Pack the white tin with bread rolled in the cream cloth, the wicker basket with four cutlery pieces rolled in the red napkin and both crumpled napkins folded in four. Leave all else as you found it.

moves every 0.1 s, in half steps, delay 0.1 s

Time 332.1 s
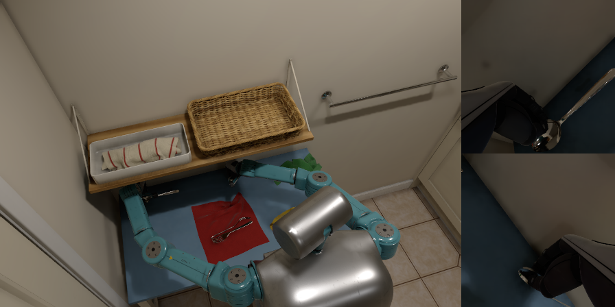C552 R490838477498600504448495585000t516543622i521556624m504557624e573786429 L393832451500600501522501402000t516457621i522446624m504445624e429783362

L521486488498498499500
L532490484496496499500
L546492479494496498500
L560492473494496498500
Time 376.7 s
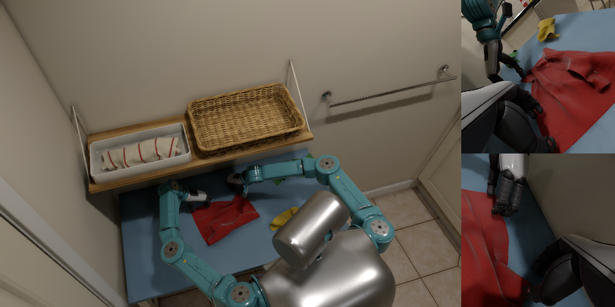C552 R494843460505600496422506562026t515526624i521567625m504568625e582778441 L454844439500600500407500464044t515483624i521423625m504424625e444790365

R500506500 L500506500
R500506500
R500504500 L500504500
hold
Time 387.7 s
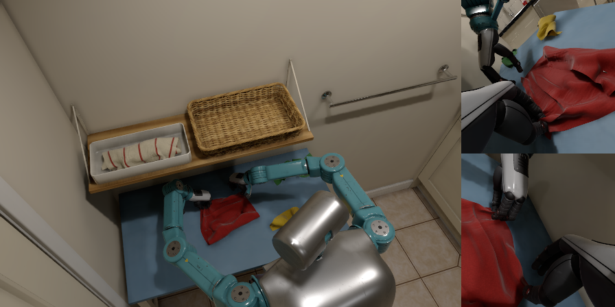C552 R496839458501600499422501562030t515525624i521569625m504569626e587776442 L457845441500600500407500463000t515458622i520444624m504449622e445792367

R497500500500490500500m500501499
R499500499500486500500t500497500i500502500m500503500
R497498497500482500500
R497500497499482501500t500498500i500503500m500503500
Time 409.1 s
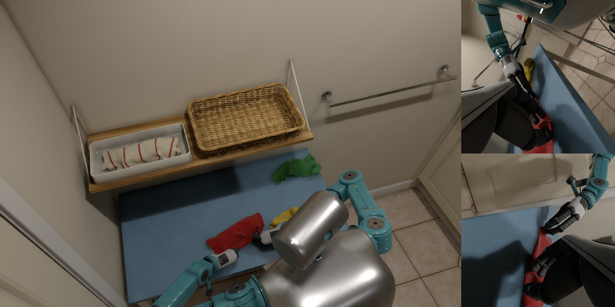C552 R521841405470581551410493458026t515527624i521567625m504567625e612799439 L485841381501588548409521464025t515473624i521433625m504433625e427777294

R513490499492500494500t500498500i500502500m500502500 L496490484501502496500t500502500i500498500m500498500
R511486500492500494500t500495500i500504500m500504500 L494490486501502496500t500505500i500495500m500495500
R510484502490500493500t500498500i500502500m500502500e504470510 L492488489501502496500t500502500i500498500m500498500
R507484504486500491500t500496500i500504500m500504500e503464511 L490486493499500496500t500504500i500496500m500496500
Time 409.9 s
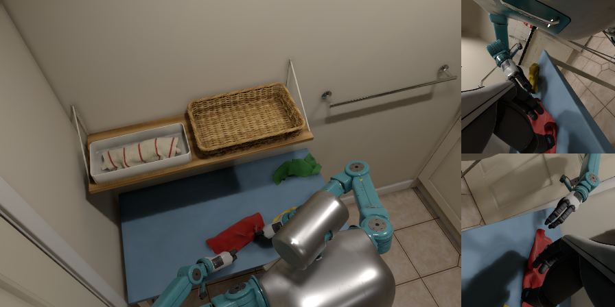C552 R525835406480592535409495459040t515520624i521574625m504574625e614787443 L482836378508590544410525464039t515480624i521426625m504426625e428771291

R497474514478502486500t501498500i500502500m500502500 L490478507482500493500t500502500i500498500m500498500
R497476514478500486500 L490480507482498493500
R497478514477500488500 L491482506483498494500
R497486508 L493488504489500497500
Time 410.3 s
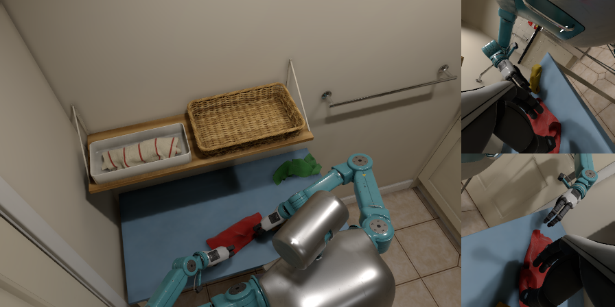C552 R524830409489598519408498460044t515518624i521576625m504576625e614779445 L480831379512594531412525460043t515482624i521424625m504424625e428772293

L499496501
R500500500
hold
hold
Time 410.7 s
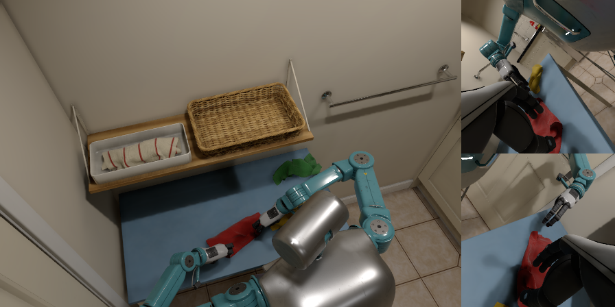C552 R524829409491598516408498460044t515517624i521576625m504576625e614778445 L480830379513595528412524459044t515482624i521424625m504424625e427773293

R494498500496508499500t500499500i500501500m500501500 L493498501497494500500
R487496501492516497500t500498500i500502500m500502500 L487496501493490499500
R484496501492520497500 L484496501492488500500
R484496501492520497500t500498500i500502500m500502500 L484496501492488500500
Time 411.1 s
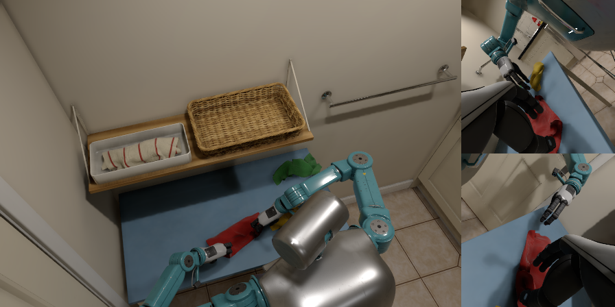C552 R522829409494599511404498471047t515516624i521578625m504578625e612779445 L477830379511596524415522452044t515482624i521424625m504424625e428772293

R484496501492522497500t500498500 L484496501492486500500
R483496503492522497500t500498500i500502500m500502500 L484494501492486500500
R483496503493522499500t500498500e480498500 L482494501492486500500
R482496501493524499500t500498500i500502500m500502500 L482494501492486500500
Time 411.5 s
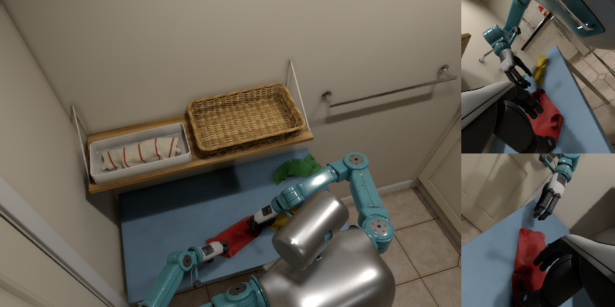C552 R519828409497600507401498484051t515514624i521580625m504580625e608779445 L474829379510597520420520444044t515482624i521424625m504424625e428771292

R480496500492526497500 L482496501492484500500
R479498501492526497500t500498500i500502500m500502500 L482496501490484501500
R477498503493528499500m500501500 L480494503490482501500
R476498501496528499500m500501500 L480494503492482500500
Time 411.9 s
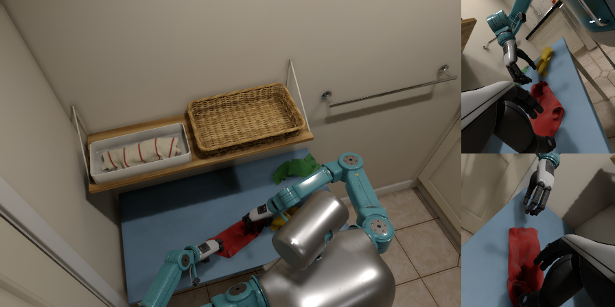C552 R515827410500600501400500504055t515512624i521582625m504582625e603780445 L470828379507599514427515433044t515482624i521424625m504424625e428769291

R476498501499528499500 L479496501492482500500
R476500501499530499500 L479496501492482500500
R473500501500532500500 L479496504492482500500
R469500500500534500500t500499500i500501500m500501500 L479498504494480500500
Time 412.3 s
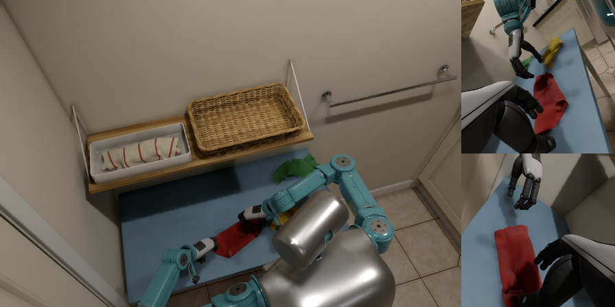C552 R509827410501600500403501526055t515512624i521582625m504582625e595782443 L466827379506599509437511423044t515482624i521424625m504424625e428768290

R466502500500536500500 L479500501494480500500
R466504500500536500500e446500485 L479500501494480500500
R466504500503536500500 L477500503496480501500
R466504500503536500500 L479500504496480501500
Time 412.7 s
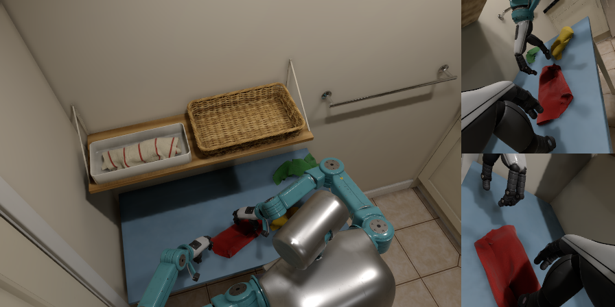C552 R502828410501600500413501550057t515511624i522583625m504583625e583782440 L461827380505600506449507414044t515482624i521424625m504424625e429767289

R467506501500534500500 L480500503496482501500
R470506501500532500500 L480500503497482500500
R472506500501528501500 L482500501497482500500
R473506498501526501500 L483500503499482501500
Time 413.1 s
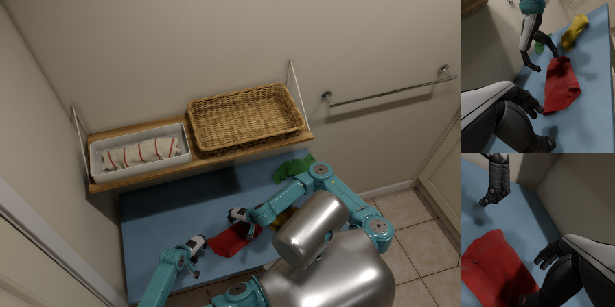C552 R496829410501600500428501569057t515511624i522583625m504583625e573784436 L457827380504600504461505408044t515482624i521424625m504424625e429766288

R477506500500522500500 L483500503497484503500
R482506501500518500500 L483500503496484501500
R487506501500514500500 L484500504497486500500
R489508500500512500500 L486500503499486501500
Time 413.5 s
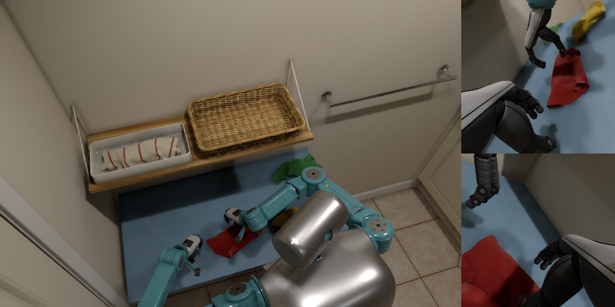C552 R492830410501600500438501579057t515511624i522583625m504583625e568785432 L453827381503600502472502404044t515482624i521424625m504424625e429766288

R492508500500510500500 L489500503499486501500
R492510500501508501500 L489500503499488501500
R494512500501506501500 L489500503499488501500
R494512500500506500500 L489500503499488501500
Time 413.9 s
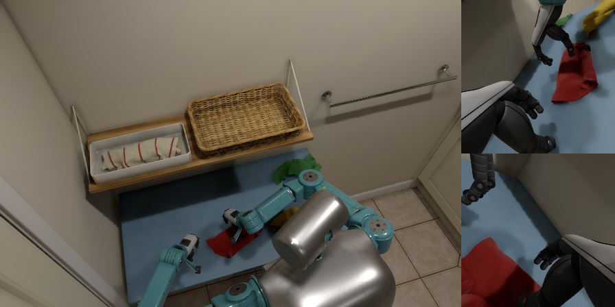C552 R490832410500600500443500582057t515511624i522583625m504583625e565787430 L451827381502600501481501402044t515482624i521424625m504424625e429766288

R494512500 L490500501499490501500
R497512500500504500500 L491500503499490501500
R497514500500504500500 L491500503500490503500
R497512500 L491498503501492501500
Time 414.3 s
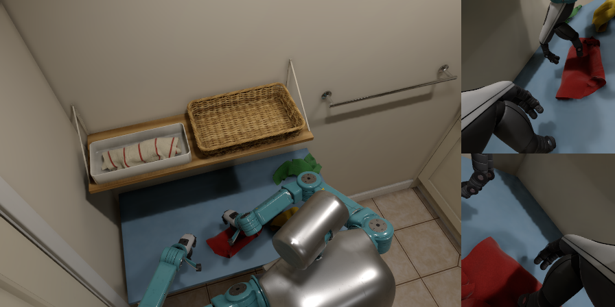C552 R489835410500600500446501584057t515511624i522583625m504583625e564788429 L449827382500600500488500401044t515482624i521424625m504424625e429766289

Re497496500 L494500500500496500500
R500502500
hold
hold
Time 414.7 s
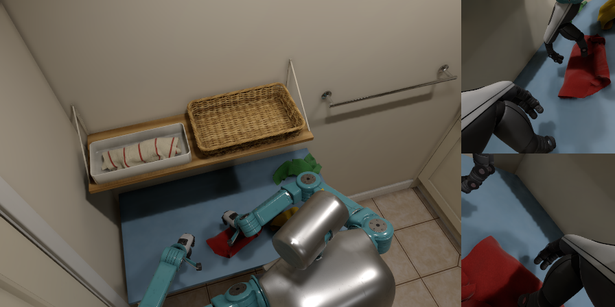C552 R489836410500600500446500584057t515511624i522583625m504583625e564788429 L448827382500600500490500400044t515482624i521424625m504424625e429766288

hold
R500504500
R500510500
R500512500
R500512500
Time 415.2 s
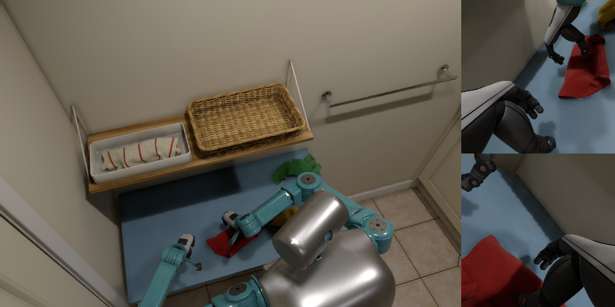C552 R489837410500600500446501584057t515511624i522583625m504583625e564789429 L448827382500600500490500400044t515482624i521424625m504424625e429766288

R500512500501502501500
R500512500
R500512500
R500512500
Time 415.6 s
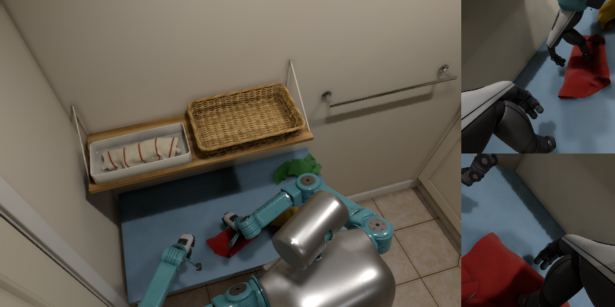C552 R489840410500600500447500585057t515511624i522583625m504583625e564790428 L448827382500600500490500400044t515482624i521424625m504424625e429766288

R500512500
R500512500
R500512500
R500512500e503514497
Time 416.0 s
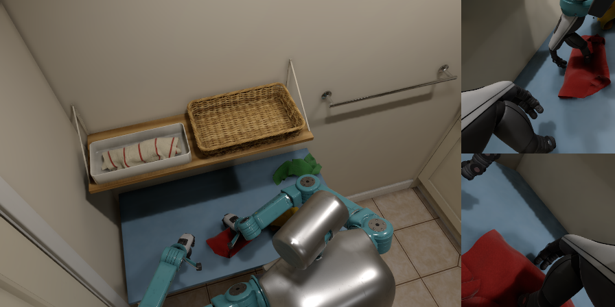C552 R489842410500600500447500585057t515511624i522583625m504583625e564792428 L448827382500600500490500400044t515482624i521424625m504424625e429766288

R500510500e503520494
R500508500e504520493
R500506500499500499500e503512494
R500504500 L500500500
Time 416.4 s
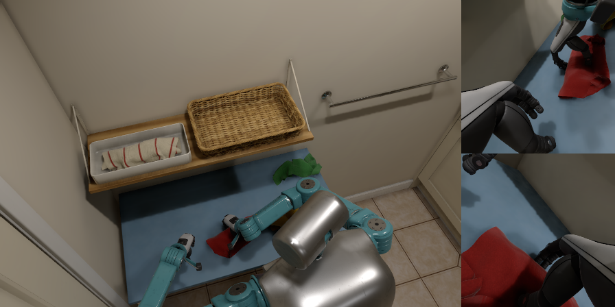C552 R489844410500600500447500585057t515511624i522583625m504583625e565795427 L448827382500600500490500400044t515482624i521424625m504424625e429766288

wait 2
R500500500t500502500i500498500m500498500
Rt500503500m500499500
Rt501513499i499492499m500496499
Rt502525496i499484498m500492499
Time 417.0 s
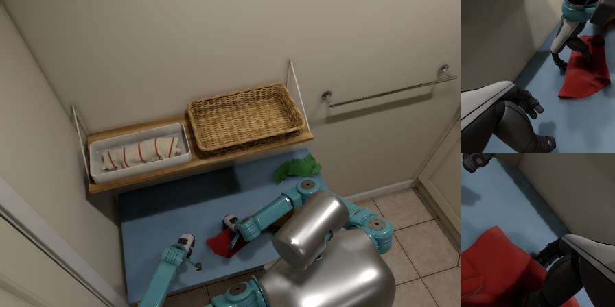C552 R489844410500600500447501585050t515515624i521579625m504581625e565795427 L448827382500600500490500400044t515482624i521424625m504424625e429766288

Rt503534491i499478496m500487498
Rt502530490i500479495m500486497
Rt502521493i500483496m500488498
Ri500482495m500492499
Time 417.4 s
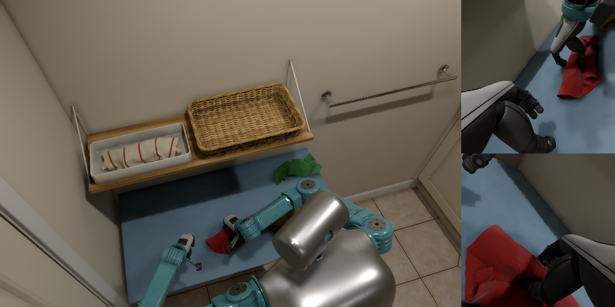C552 R489844410500600500447500585009t516542619i521565623m504567622e565795427 L448827382500600500490500400044t515482624i521424625m504424625e429766288

Rt500506499i499489497m500495500
Rt500500502i499493499m500498501
Rt499495503i500496500m500500501
Rt499492504i500497500m500500501
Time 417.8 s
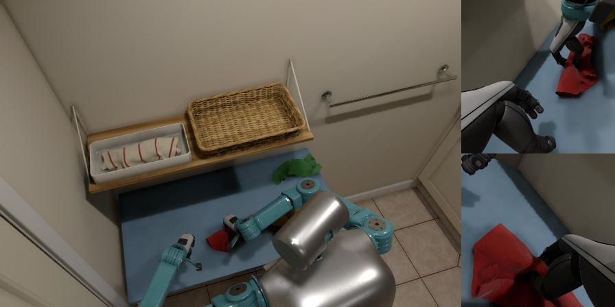C552 R488844410500600500447500585000t517546619i520561624m504561623e565795427 L448827382500600500490500400044t515482624i521424625m504424625e429766288

Rt499491504i500499500m500500501
Ri500498500
Rt499494503
Rt499495502i500497499m500499500
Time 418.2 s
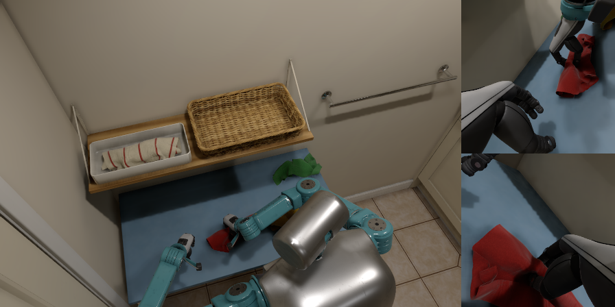C552 R488843410500600500447500585001t516545620i521560624m504562624e565795427 L448827382500600500490500400044t515482624i521424625m504424625e429766288

Rt499497502i500496499m500498500
Ri500495499
Rt500499501m500498499
Rt500500501i500493498m500497499
